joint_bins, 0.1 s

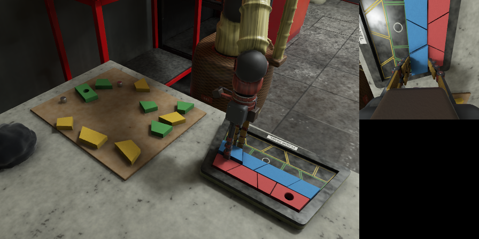R joints -34 17 33 89 -3 37 -58, 526 324 57, 7 1 -100, 99 8 7, 50. Torso joints 107. Base. Camera 1138 609 709, -60 -49 -64, -65 76 2

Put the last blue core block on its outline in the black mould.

126 124 132 132 117 119 140 86 128 128 128 128
